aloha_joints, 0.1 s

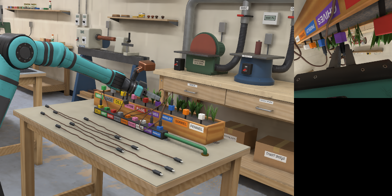R joints 3 20 91 -82 41 99, 978 -188 145, 64 -68 -36, 73 69 0, 13. Camera -398 -1068 505, 81 55 -22, 57 -82 6
[0.046, 0.349, 1.590, -1.434, 0.714, 1.723, 0.11]

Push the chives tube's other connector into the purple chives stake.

[0.048, 0.349, 1.580, -1.385, 0.711, 1.678, 0.00]
